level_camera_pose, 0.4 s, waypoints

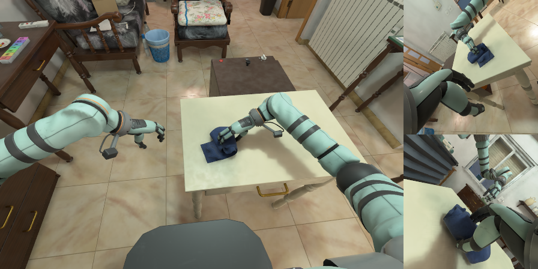R 105 531 324, -36 92 -11, -88 -38 -28, 47, tips 13 9 104, 17 68 105, 4 69 105. L -150 458 274, 0 100 0, -84 0 -54, 40, tips 12 -13 105, 18 -66 106, 3 -66 105. Base. Head -6 49. Camera 1355, 1 83 55, 100 -1 0
R526633331464592489412462472047t500500500i500500500m500500500 L463614319500600500416500446040t500500500i500500500m500500500 B500500500 E500500

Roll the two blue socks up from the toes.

R526634331463592489412462472034t500506500i501492500m500492500 L462614319500600500416500446040
